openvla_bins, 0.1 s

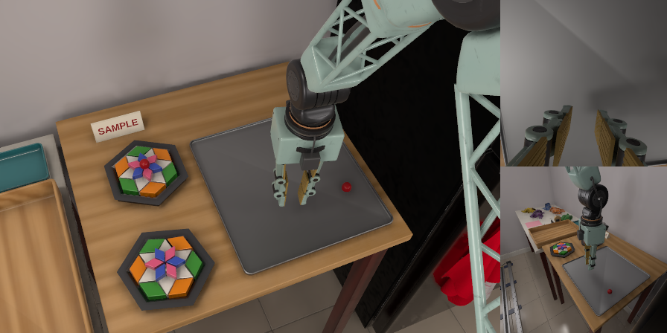R 92 59 1129, -6 59 80, 99 -7 12, 34. Camera 1026, 4 -59 -81

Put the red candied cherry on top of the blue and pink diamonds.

146 122 134 128 128 128 49
